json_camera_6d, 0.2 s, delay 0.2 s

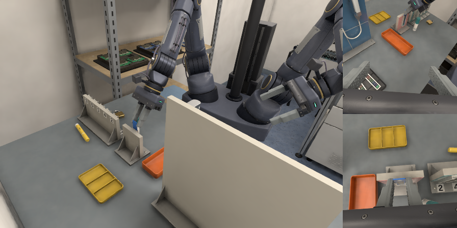R -124 29 799, -44 89 12, -73 -43 54, 21. L 299 -19 677, -82 40 41, 8 -64 77, 110. Base. Camera 625, 6 -82 -57
{"right": {"position": [-0.124, 0.029, 0.799], "rotation": [-0.531, -0.146, -0.835, -0.727, -0.428, 0.538], "gripper": 0.021}, "left": {"position": [0.299, -0.019, 0.677], "rotation": [-0.566, -0.662, -0.491, 0.078, -0.636, 0.768], "gripper": 0.110}, "base": [0.000, 0.000, 0.000]}

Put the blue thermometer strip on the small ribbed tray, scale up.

{"right": {"position": [-0.123, 0.028, 0.798], "rotation": [-0.530, -0.153, -0.834, -0.727, -0.425, 0.540], "gripper": 0.014}, "left": {"position": [0.300, -0.020, 0.675], "rotation": [-0.566, -0.663, -0.490, 0.078, -0.635, 0.769], "gripper": 0.110}, "base": [0.000, 0.000, 0.000]}
